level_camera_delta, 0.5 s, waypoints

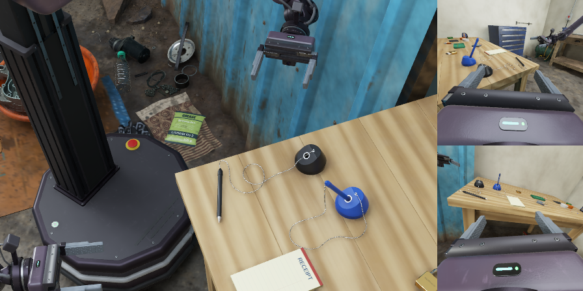R -294 1149 601, 99 7 12, 14 -34 -93, 110. L 82 1125 1058, -30 7 -95, -95 4 30, 110. Camera 1223, -4 79 61, 100 5 0

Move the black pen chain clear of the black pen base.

R500535500500500500500 L500535500500500500500
